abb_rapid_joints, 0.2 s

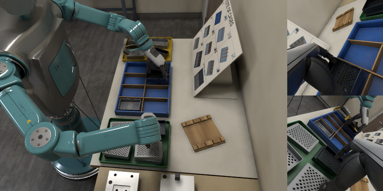R joints 87 47 -74 64 115 -84 -78, 557 -290 87, 1 -1 -100, -5 100 -1, 51, tips 15 2 125, 15 93 125, 6 44 74. L joints 65 20 -54 98 39 -82 31, 563 45 64, 0 0 -100, -89 46 0, 42, tips 17 -4 124, 19 -88 126, 5 -35 75. Torso joints 267. Base. Camera 647 -716 826, -13 63 -76, 99 11 -8
T_ROB_R: MoveAbsJ [87.0,46.8,-74.0,64.3,114.9,-84.1,-77.9], vmax, fine, tool0;
T_ROB_R: g_MoveTo 51.5;
T_ROB_R: Set_thumb [14.7,1.6,124.7];
T_ROB_R: Set_index [15.1,92.5,125.2];
T_ROB_R: Set_middle [6.4,43.7,74.0];
T_ROB_L: MoveAbsJ [64.6,19.9,-54.1,97.5,38.5,-81.7,30.6], vmax, fine, tool0;
T_ROB_L: g_MoveTo 42.3;
T_ROB_L: Set_thumb [17.3,-4.2,124.4];
T_ROB_L: Set_index [19.1,-88.0,126.4];
T_ROB_L: Set_middle [5.4,-34.9,74.8];
Set_torso [267.0];
Set_base [0.0,0.0,0.0];

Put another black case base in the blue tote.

T_ROB_R: MoveAbsJ [86.1,47.3,-73.0,58.4,115.0,-87.4,-83.7], vmax, fine, tool0;
T_ROB_R: g_MoveTo 51.8;
T_ROB_R: Set_thumb [15.6,1.9,124.7];
T_ROB_R: Set_index [15.1,92.3,125.3];
T_ROB_R: Set_middle [6.5,43.7,74.1];
T_ROB_L: MoveAbsJ [64.5,20.0,-54.1,97.6,38.5,-81.5,30.6], vmax, fine, tool0;
T_ROB_L: g_MoveTo 50.7;
T_ROB_L: Set_thumb [17.0,1.4,124.0];
T_ROB_L: Set_index [19.7,-93.1,125.6];
T_ROB_L: Set_middle [5.4,-35.0,74.6];
Set_base [0.1,0.0,0.0];
